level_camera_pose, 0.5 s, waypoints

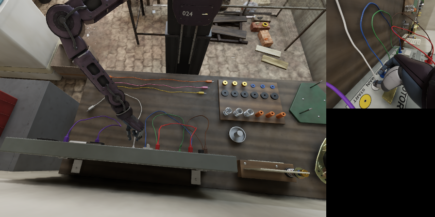R -144 659 118, -24 65 -72, 96 25 -10, 9, tips 12 24 104, 13 55 105, 5 36 62, -8 34 53, -18 32 48. Base. Camera 739, -2 93 36, 100 3 0
R464665279476565428596525490009t500500500i500500500m500500500r500500500l500500500 B500500500

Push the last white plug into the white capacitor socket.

R449662304464565433593517467011t500499500i500502500r500500503l500500501
